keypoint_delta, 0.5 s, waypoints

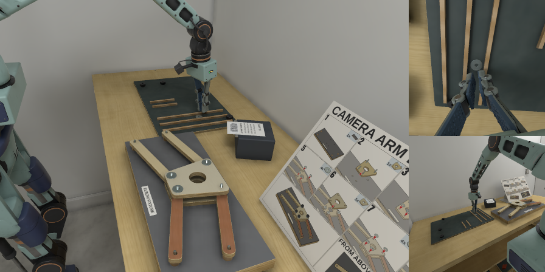R 19 489 980, 8 99 9, -68 -1 74, 9. Base. Camera 541, 3 53 85, 100 -5 0

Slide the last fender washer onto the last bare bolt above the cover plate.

R511501521477500462456500449 B500500500
